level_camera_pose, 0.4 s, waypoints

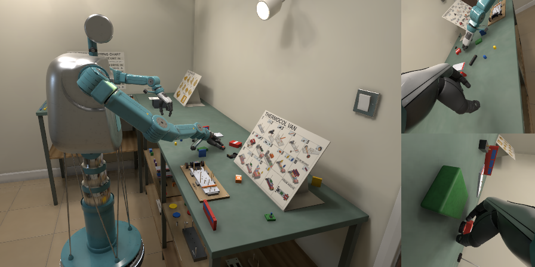R 141 587 1384, 82 58 -1, 1 0 100, 26, tips 15 19 125, 15 75 126, 6 43 74. L -204 489 1653, 0 100 0, -89 0 45, 24, tips 15 -19 124, 15 -74 126, 6 -44 74. Base. Camera 600, 1 35 94, 100 -4 0
R535647596582558499501500600026t500500500i500500500m500500500 L449622663500600500411500545024t500500500i500500500m500500500 B500500500

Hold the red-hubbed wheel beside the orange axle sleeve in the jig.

R536647596582558499501500600019t500508500i500494500m500500501 L449622663500600500411500545026t500501500m500501500
